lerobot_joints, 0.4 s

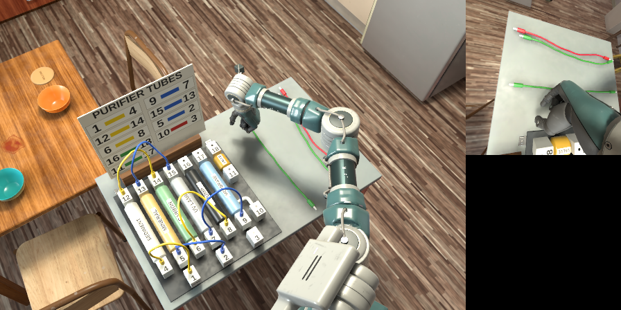R joints 75 70 -84 68 -100 85 -32, 530 -534 882, 45 20 -87, -73 -48 -49, 11, tips 15 28 124, 16 66 126, 6 43 74, -10 40 66, -22 39 60. Torso joints 689. Base. Camera 132 190 2092, 25 -43 -87, -87 -49 -1
{"j1.pos": 75.2, "j2.pos": 69.6, "j3.pos": -84.0, "j4.pos": 68.2, "j5.pos": -99.7, "j6.pos": 85.2, "j7.pos": -31.6, "grip.pos": 12, "thumb_x.pos": 14.7, "thumb_y.pos": 28.4, "thumb_z.pos": 123.9, "index_x.pos": 15.6, "index_y.pos": 66.4, "index_z.pos": 125.5, "middle_x.pos": 6.3, "middle_y.pos": 43.4, "middle_z.pos": 73.9, "ring_x.pos": -9.8, "ring_y.pos": 39.9, "ring_z.pos": 66.1, "little_x.pos": -21.6, "little_y.pos": 39.0, "little_z.pos": 59.6, "t1.pos": 689.1, "forward.pos": 0.0, "left.pos": 0.0, "turn_left.pos": 0.0}

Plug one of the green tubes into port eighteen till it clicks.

{"j1.pos": 74.2, "j2.pos": 71.2, "j3.pos": -88.0, "j4.pos": 75.9, "j5.pos": -117.3, "j6.pos": 79.6, "j7.pos": -28.1, "grip.pos": 12, "thumb_x.pos": 14.1, "thumb_y.pos": 29.0, "thumb_z.pos": 124.1, "index_x.pos": 15.5, "index_y.pos": 66.0, "index_z.pos": 125.5, "middle_x.pos": 6.2, "middle_y.pos": 43.5, "middle_z.pos": 73.4, "ring_x.pos": -9.9, "ring_y.pos": 40.1, "ring_z.pos": 65.6, "little_x.pos": -21.0, "little_y.pos": 39.1, "little_z.pos": 58.8, "t1.pos": 689.1, "forward.pos": 0.0, "left.pos": -0.1, "turn_left.pos": 0.0}
